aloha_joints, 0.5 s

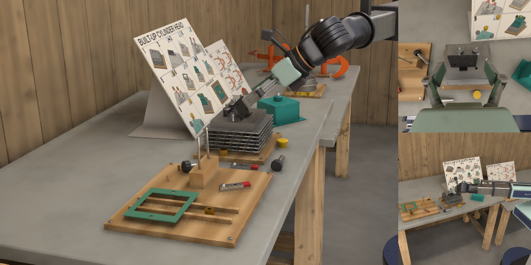R joints -63 88 100 92 -49 -67 -108, 529 581 122, 79 1 -62, 2 -100 1, 83. Torso joints 604. Base. Camera 205 1755 446, 35 -88 -32, -94 -35 -4
[-1.093, 1.540, 0.100, 0.092, -0.855, -1.171, -1.878, 0.86, 0.604, 0.000, 0.000, 0.000]

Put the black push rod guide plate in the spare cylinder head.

[-1.150, 1.404, 0.095, 0.087, -1.272, -1.094, -1.563, 0.86, 0.604, 0.000, 0.000, 0.000]
